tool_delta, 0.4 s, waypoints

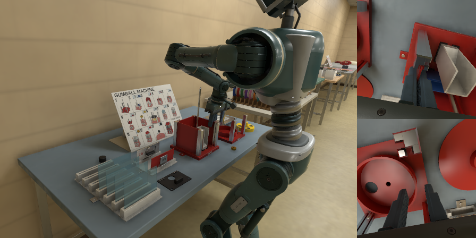R 268 449 1317, -1 100 1, -77 -1 64, 28. L 191 407 1114, -12 99 10, -64 0 -77, 3. Base. Camera 1255, 2 33 94, 100 -6 0

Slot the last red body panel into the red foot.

R500500500 L500500500499500500523
